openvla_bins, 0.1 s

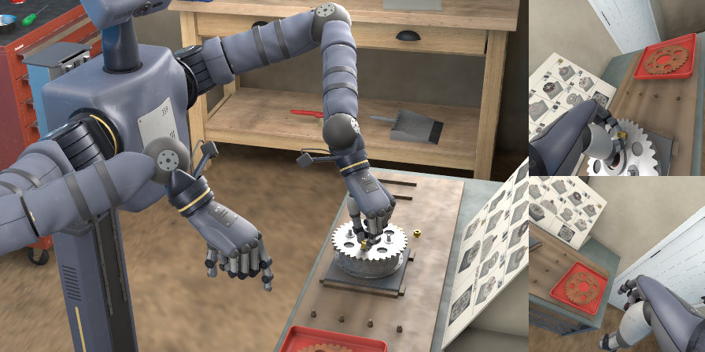R -39 159 1228, 4 88 48, 91 17 -39, 56, tips 15 -1 125, 15 95 126, 6 44 74, -10 40 65, -22 39 59. L 200 128 1543, 4 88 48, -53 -39 76, 2, tips 16 -35 124, 16 -59 125, 6 -45 63, -10 -42 56, -22 -42 51. Base. Camera 1826, -4 -88 -48

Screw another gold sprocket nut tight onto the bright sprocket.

128 128 128 128 128 128 149 128 128 128 128 128 128 128 128 128 128 128 128 128 128 128 128 128 127 127 111 119 14 128 130 128 128 127 128 128 128 128 128 128 128 128 128 128 128 128 128
